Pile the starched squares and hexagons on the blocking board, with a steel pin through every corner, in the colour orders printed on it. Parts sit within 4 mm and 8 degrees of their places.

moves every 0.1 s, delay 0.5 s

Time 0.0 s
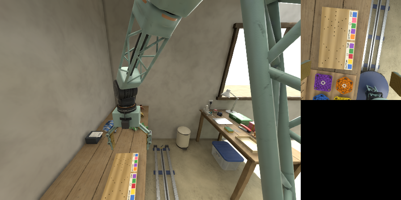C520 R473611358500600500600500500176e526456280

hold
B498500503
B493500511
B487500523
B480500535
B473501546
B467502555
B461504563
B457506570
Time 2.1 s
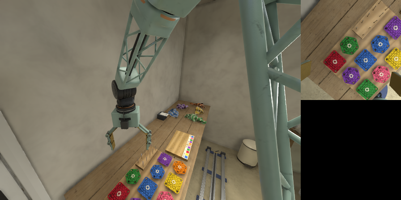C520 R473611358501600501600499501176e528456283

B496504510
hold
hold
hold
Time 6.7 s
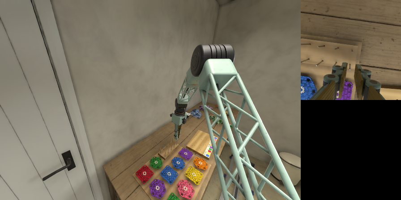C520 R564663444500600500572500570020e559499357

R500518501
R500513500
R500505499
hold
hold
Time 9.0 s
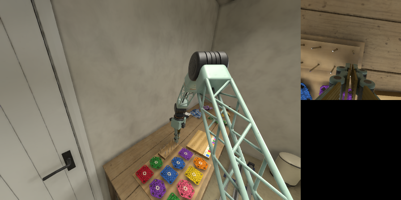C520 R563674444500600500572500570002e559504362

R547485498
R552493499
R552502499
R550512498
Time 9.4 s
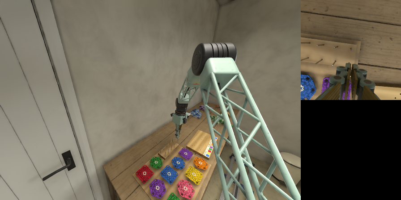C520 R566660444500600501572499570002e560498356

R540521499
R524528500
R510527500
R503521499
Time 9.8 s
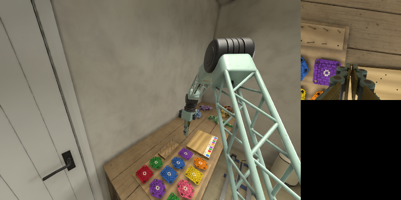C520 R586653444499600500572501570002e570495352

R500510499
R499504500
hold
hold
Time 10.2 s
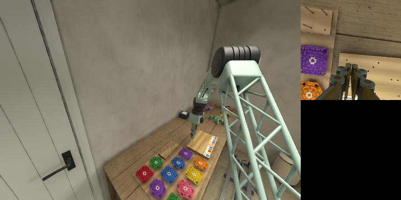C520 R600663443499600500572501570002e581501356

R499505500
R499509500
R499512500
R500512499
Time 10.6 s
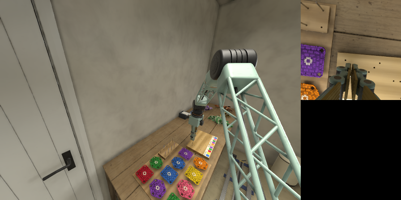C520 R601667443500600500572500570002e581503358

R500513500
R500513500
R500508500
hold
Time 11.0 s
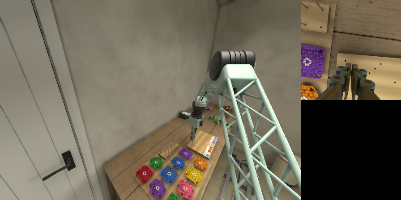C520 R600669443500600500572500570002e581504359

hold
R500500500500500500514
hold
hold
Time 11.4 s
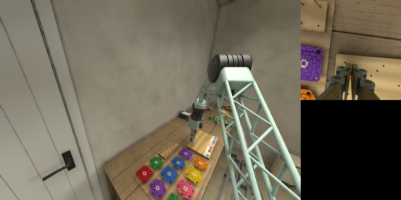C520 R600675443500600500572500570002e581507361

hold
hold
hold
R500493500
R499481500
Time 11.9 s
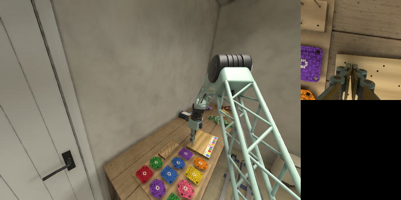C520 R600675443500600500572500570004e581507361

R492471502
R478469505
R464477508
R455490510
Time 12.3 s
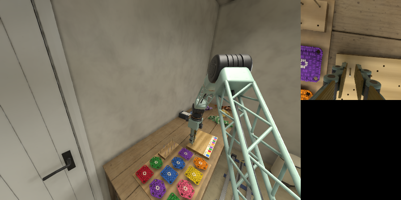C520 R600675443500600500572500570020e581507361

R451499511
R449501512
R449500512
R450502512
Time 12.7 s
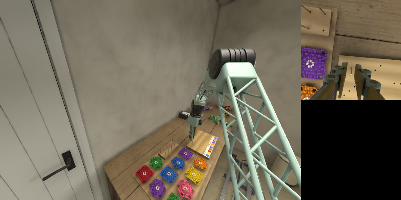C520 R596664444500600501572499570020e578501357

R455507510
R464514508
R477521505
R490524502
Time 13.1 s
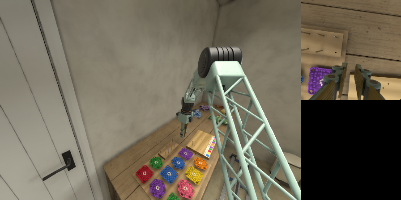C520 R576662449501600500572499570020e566501359

R498522500
R501516500
R501509500
hold
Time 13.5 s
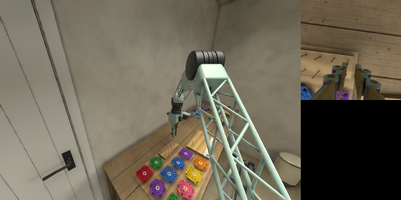C520 R557665453502600500572499570020e555504363

R500501500
hold
hold
R500500500500500500480
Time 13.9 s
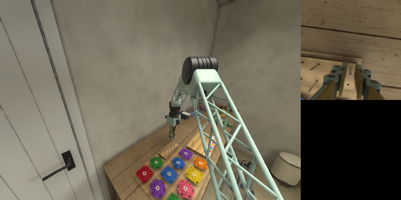C520 R554674453501600500572500570020e554509366

hold
hold
hold
hold
hold
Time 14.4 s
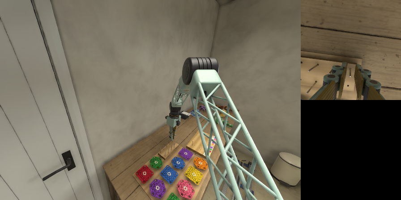C520 R554674453500600500572500570020e554510367

R500493500
R500480500
R505467498
R514460495
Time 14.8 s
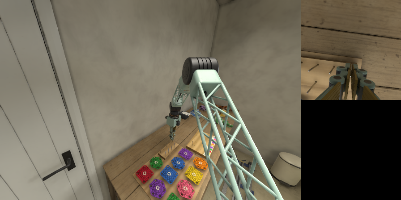C520 R554674453500600500572500570002e554510367

R526465490
R539474485
R547486482
R550492480
R550495480
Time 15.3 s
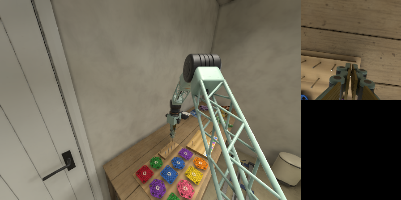C520 R555667453500600501572499570002e554505363

R550497480
R550500481
R550501480
R550506480
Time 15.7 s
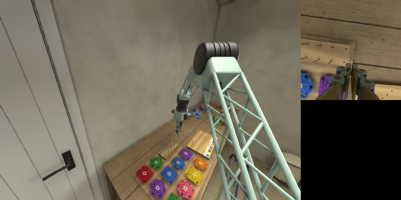C520 R570655447500600501571500570002e563497355

R548512482
R540520485
R526526489
R513526495
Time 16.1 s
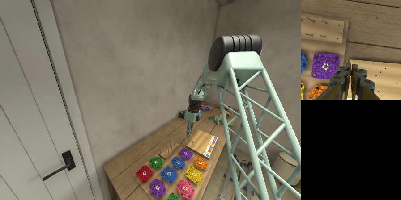C520 R591654439499600501572500570002e575493350

R504520498
R500510500
R499503500
hold
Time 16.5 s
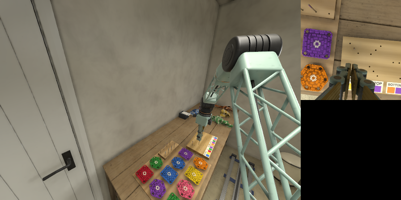C520 R611659431499600500572501570002e587494348

hold
hold
R500504500
R500508500
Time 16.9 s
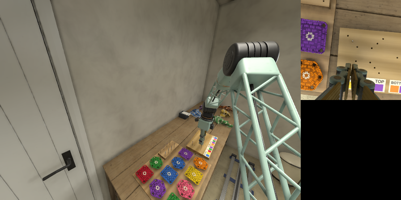C520 R615667430500600500572500570002e589498351

R500512500
R500513500
R500513500
R500512500
R500508500
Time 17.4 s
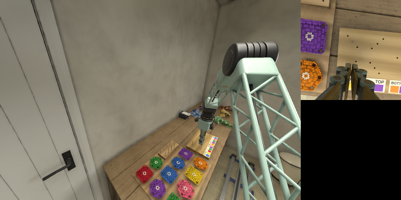C520 R615668430500600500572500570002e589499352

hold
hold
hold
hold
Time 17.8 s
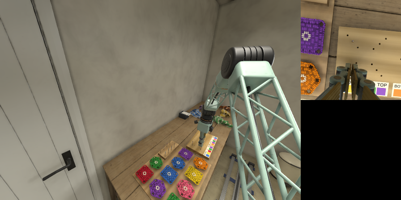C520 R615673430500600500572500570002e590501354

R500500500500500500514
hold
hold
hold
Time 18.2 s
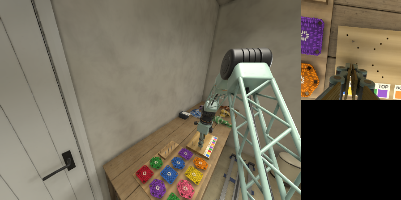C520 R615675430500600500572500570002e590502355

hold
hold
R500495500
R500482500
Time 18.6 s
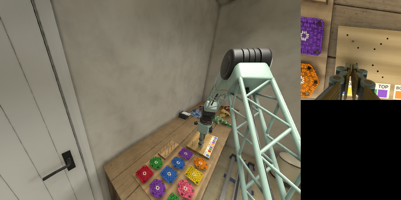C520 R615675430500600500572500570010e590502355

R494470500
R480466502
R465473504
R454483505
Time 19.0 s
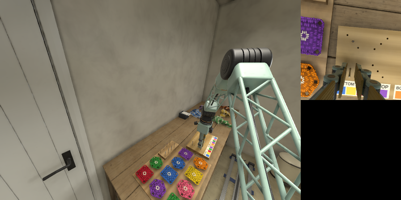C520 R615675430500600500572500570020e590502355

R448492506
R446497507
R446499506
R446500506
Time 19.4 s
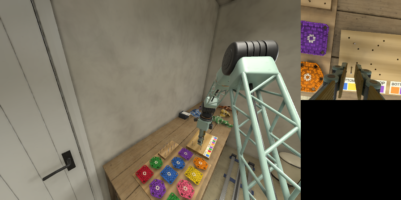C520 R611665430500600501572499570020e587496350

R447502506
R447505506
R451510505
R460517504
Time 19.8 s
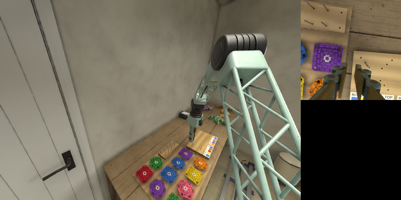C520 R590660433501600500572499570020e574493349

R473523503
R487526501
R497523500
R501517500
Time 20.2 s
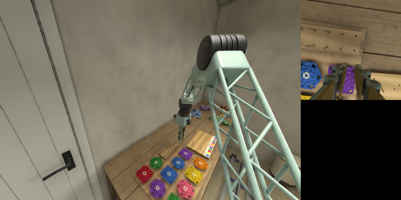C520 R567660435502600500572499570020e560493351

R501511500
hold
hold
hold
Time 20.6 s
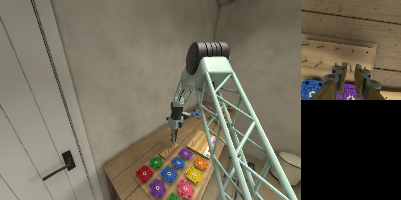C520 R555669436502600500572499570020e553498356

hold
R500500500500500500480
hold
hold
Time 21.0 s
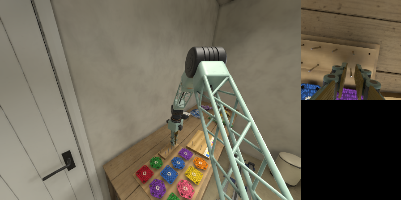C520 R555674436500600500572500570020e554501359

hold
hold
hold
R500495500
R500484500
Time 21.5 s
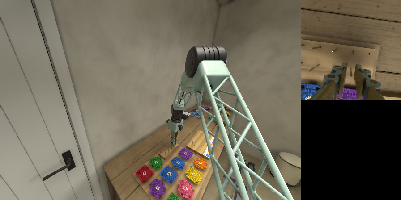C520 R555674436500600500572500570017e554500359

R503471500
R512463501
R523463503
R537472504
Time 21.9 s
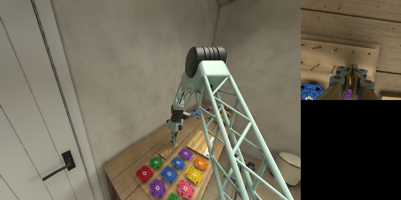C520 R555674436500600500572500570002e554500359

R547483505499500501500
R552491506
R553495506
R553497506
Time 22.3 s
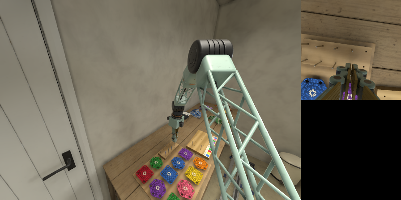C520 R557664436501600501572499570002e555495353

R553499505
R553500505
R552501506
R552503506
